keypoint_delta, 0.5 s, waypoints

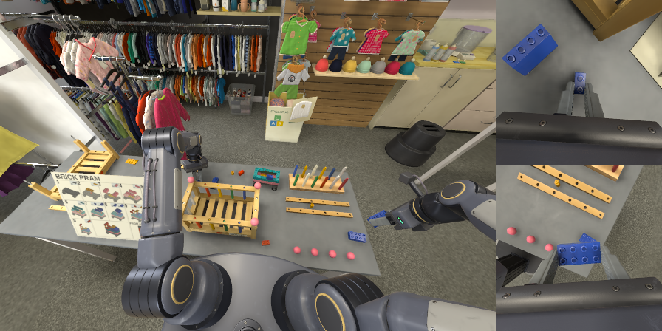R 432 533 214, -9 97 24, 92 -1 40, 63. L -261 745 500, -2 93 -38, -82 -23 -52, 15. Base. Camera 769, 0 78 63, 100 0 0

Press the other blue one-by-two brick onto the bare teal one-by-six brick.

R500500500511500505489500495 L500500500490496493512502506 B500500500
